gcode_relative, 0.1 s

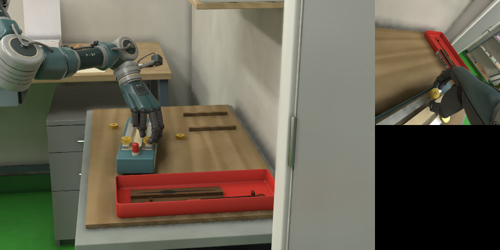R 479 -287 83, -1 0 -100, 50 -87 0, 34, tips 15 22 124, 23 72 125, 6 71 125, -10 40 63, -21 39 56. Base. Camera 414 -1785 623, 10 94 -32, 99 -11 0

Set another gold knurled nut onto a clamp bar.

G91 G1 X3.0 Y4.5 Z5.9 A0.0 B0.0 C4.4 S34.3
